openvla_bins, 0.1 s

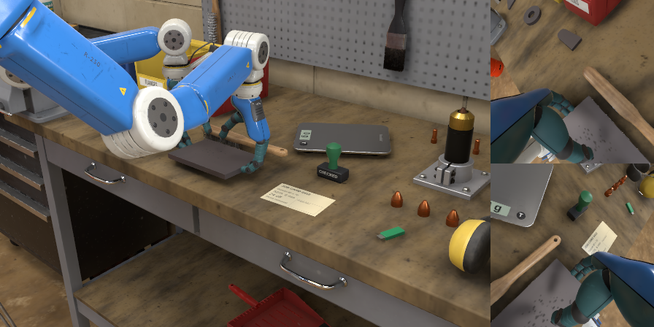R -19 -30 1219, -48 56 68, 59 77 -22, 73, tips 15 4 124, 21 92 125, 3 93 125. L -109 -62 1299, 46 88 -7, 58 -36 -73, 74, tips 15 -4 125, 22 -93 125, 5 -94 125. Base. Camera 550, -3 -90 -43

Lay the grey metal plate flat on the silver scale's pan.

129 119 123 128 128 128 151 128 128 128 128 128 128 128 128 128 127 118 124 128 128 128 155 128 128 128 128 128 128 128 128 127 128 128 128
